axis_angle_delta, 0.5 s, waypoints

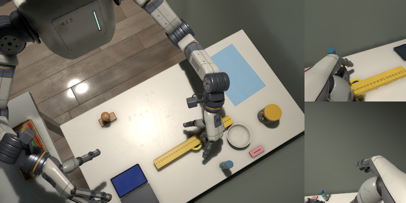R 497 -138 1073, 27 84 -47, 96 -20 20, 96, tips 15 -12 123, 21 106 124, 4 106 125, -13 107 122, -28 104 102. L 530 158 867, 0 -49 -87, -100 -1 0, 72, tips 15 12 123, 15 -106 124, 6 -43 74, -10 -40 66, -21 -39 59. Camera 572 -38 1805, -23 14 -96, 49 87 1

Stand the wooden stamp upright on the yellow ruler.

right position: 0.0 0.0 0.0
left position: -3.2 -2.6 4.2; rotation: -0.71 0.05 -0.71 4.7; gripper: 4.9; thumb: 0.0 -1.7 0.2; index: 0.0 1.3 0.2; middle: 0.0 0.0 0.0; ring: 0.0 0.0 0.0; little: 0.0 0.0 0.0
